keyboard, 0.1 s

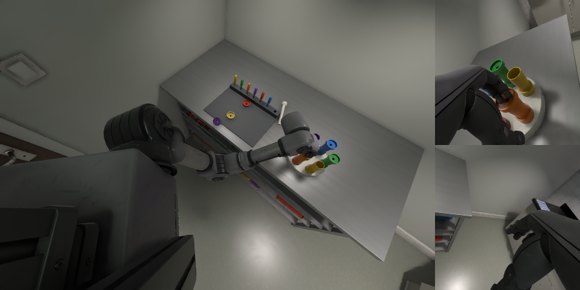R 380 391 -392, 0 100 0, 99 0 15, 96, tips 15 -12 123, 26 105 124, 5 106 125, -16 106 122, -40 102 103. L 364 619 233, 3 100 -2, -99 3 10, 56, tips 15 -11 124, 24 -83 125, 5 -82 124, -11 -40 66, -27 -38 59. Base. Head 81 66. Camera 1617, 0 91 41, 100 0 0

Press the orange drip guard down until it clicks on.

L> a1 f2 middle 0 0 1
